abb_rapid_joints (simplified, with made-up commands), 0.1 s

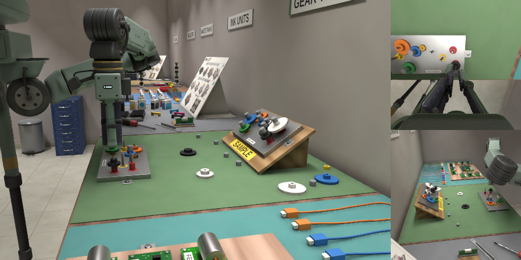R joints -16 107 70 122 65 97 70, 468 -281 916, -1 0 -100, -1 -100 0, 11. Torso joints 568. Base. Camera 505 -1003 1102, 21 95 -23, 98 -21 0
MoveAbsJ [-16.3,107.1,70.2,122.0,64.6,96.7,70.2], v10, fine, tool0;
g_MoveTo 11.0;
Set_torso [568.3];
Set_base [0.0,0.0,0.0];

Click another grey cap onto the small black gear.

MoveAbsJ [-16.5,105.8,72.2,123.5,66.7,95.2,69.9], v150, fine, tool0;
g_MoveTo 0.2;
